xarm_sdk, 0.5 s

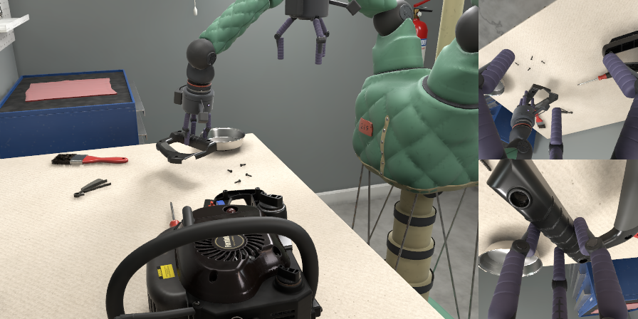R 677 -116 93, 8 -21 -98, 87 49 -4, 43. L 470 158 338, 0 0 -100, 0 100 0, 102. Camera 895 1092 504, -26 -89 -36, -96 28 -1
right.set_servo_cartesian([676.9, -115.9, 92.7, -177.9, 12.5, 119.8])
right.set_gripper_position(362)
left.set_servo_cartesian([469.6, 157.7, 338.1, 179.9, -0.1, -180.0])
left.set_gripper_position(850)

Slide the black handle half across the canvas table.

right.set_servo_cartesian([652.5, 4.1, 56.8, -178.6, 12.6, 101.5])
right.set_gripper_position(288)
left.set_servo_cartesian([469.5, 158.4, 338.0, 180.0, -0.1, -180.0])
